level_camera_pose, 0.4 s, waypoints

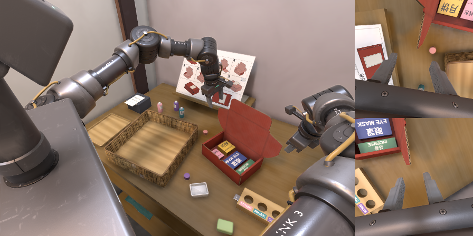R 391 533 486, 3 93 37, 76 -26 59, 35. L 164 531 792, 21 97 15, -78 26 -56, 61. Base. Camera 751, -3 62 78, 100 5 0
R598633371503593537576474559035 L541633448521597515422526444061 B500500500

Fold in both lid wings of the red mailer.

R594640377503593537576474560025 L545639442522596515421527445026
